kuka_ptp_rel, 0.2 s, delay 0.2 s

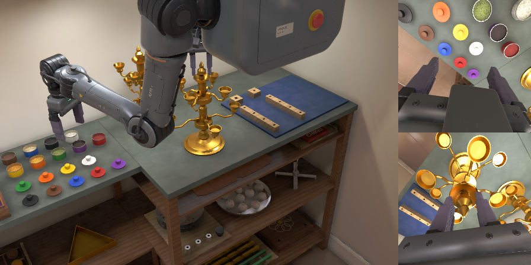R joints 105 10 -114 121 -65 2 -129, 329 -22 293, 1 -1 -100, 54 84 0, 40. L joints 10 3 22 97 -4 -108 17, 460 401 170, 0 0 -100, 57 -82 0, 94. Torso joints 654. Base. Camera -722 682 898, 70 -45 -56, -56 -82 -3

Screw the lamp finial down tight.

R: PTP_REL {A1 1.31, A2 -0.56, A3 -1.10, A4 0.35, A5 1.37, A6 0.44, A7 -9.93}
R: GRIP(0.3)
